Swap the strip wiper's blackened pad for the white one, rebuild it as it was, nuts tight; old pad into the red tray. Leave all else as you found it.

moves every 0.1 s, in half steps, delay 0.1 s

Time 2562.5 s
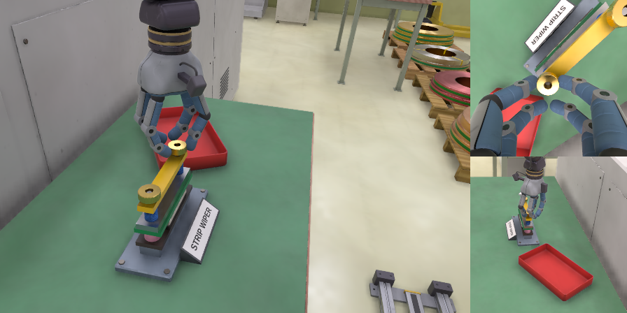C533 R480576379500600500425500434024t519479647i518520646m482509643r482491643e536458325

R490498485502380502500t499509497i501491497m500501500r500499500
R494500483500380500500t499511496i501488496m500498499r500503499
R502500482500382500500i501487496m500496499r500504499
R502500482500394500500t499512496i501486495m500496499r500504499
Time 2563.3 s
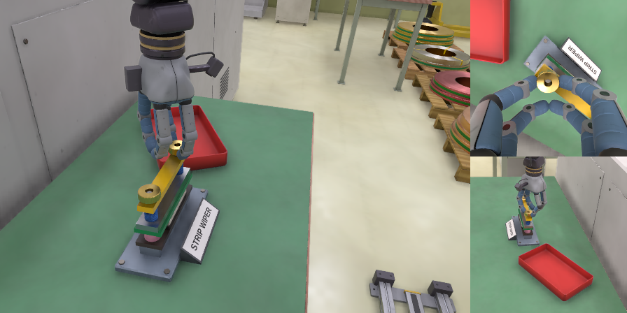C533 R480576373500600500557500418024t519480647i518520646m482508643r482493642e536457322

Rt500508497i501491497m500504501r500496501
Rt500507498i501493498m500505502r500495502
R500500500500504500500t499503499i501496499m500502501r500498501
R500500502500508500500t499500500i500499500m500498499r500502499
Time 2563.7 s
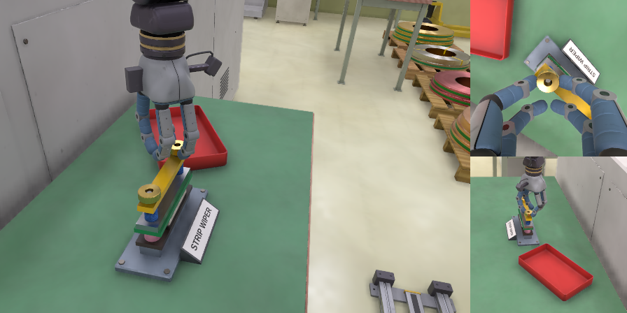C533 R479576373500600500558500418025t519479647i518520647m482511644r482489644e536457322

R498500502500520500500i500501500
R498500504500534500500t500499500m500498499r500502499
R497500508500560500500i500501500m500501500r500499500
R498500514500590500500t500499500i500501500
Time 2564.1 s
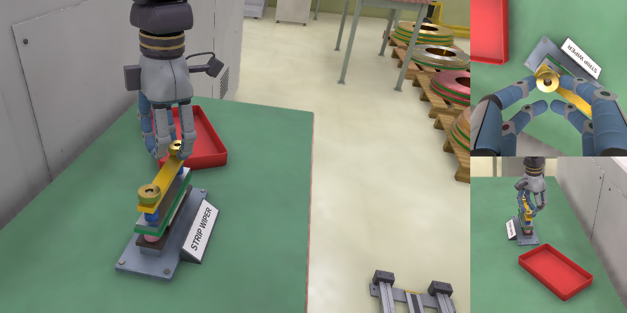C533 R479576374500600500542500409028t518477647i518521647m482509643r482491643e536457323

R498502516498610498500t500496500i500505500m500506501r500494501
R502500518498616498500t500492499i500508500m500514502r500486502
R504500518498618500500t500494500i500506500m500515503r500485503
R508500515500618500500t500498499m500512502r500488502
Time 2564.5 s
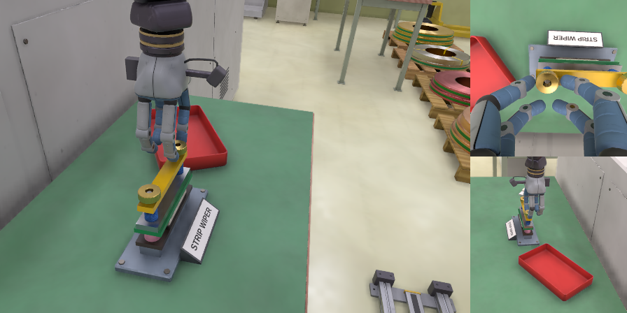C533 R479576377500600500469500405039t518472647i518527647m482518644r482483644e535458325

R512502513500618500500t500501500m500507502r500493502
R516500512500618500500m500504501r500496501
R517500508498618500500
R517500504498618500500
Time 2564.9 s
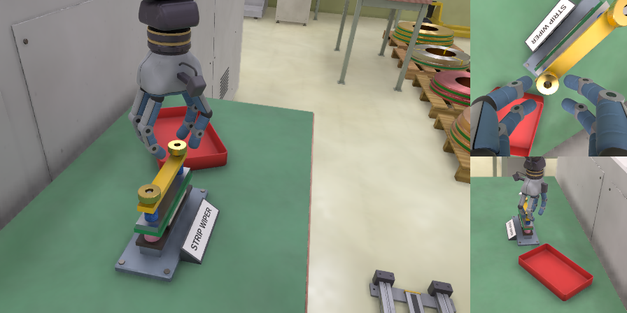C533 R482576380500600500409500459041t518471647i518528647m482527647r482473646e537458326

R516500502498618498500
R518500498500618498500
R517502494500618500500
R515500490500618500500
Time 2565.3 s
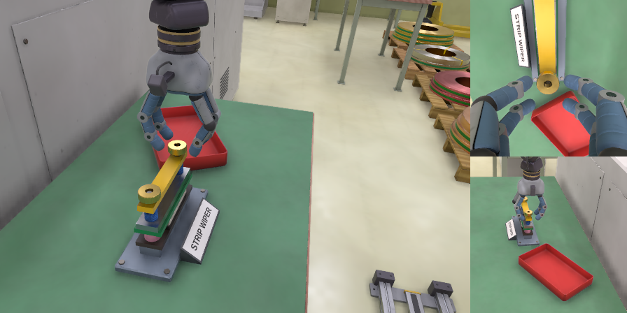C533 R485576380500600500405500530041t518472647i518528647m482528647r482473647e538457326

R513500488498618500500
R508500485498616500500
R507500487500592500500
R503500494500550500500
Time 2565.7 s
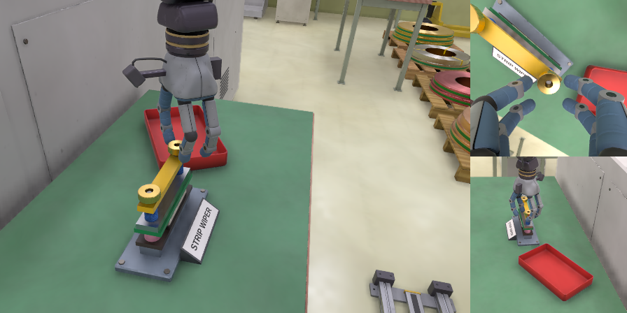C533 R487576377500600500465500594041t518472647i518528647m482528647r482473647e540456323

hold
R500500500
hold
Rt500504500i500496500m500496500r500503500
Rt500505500i500494500m500495500r500505500
